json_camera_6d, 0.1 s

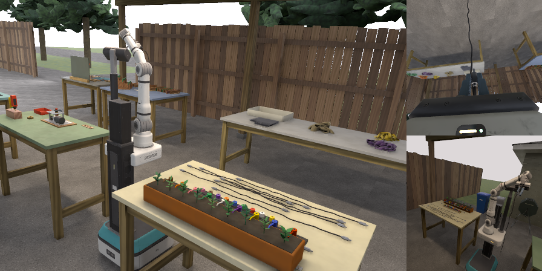R -492 -640 2443, 43 53 73, -74 -25 62, 14. Base. Camera 816, 6 -96 -29
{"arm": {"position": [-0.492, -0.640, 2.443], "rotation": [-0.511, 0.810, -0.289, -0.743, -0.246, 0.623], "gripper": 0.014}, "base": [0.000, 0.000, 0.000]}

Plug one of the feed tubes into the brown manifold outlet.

{"arm": {"position": [-0.492, -0.641, 2.443], "rotation": [-0.510, 0.810, -0.288, -0.743, -0.246, 0.623], "gripper": 0.000}, "base": [0.005, 0.000, 0.000]}
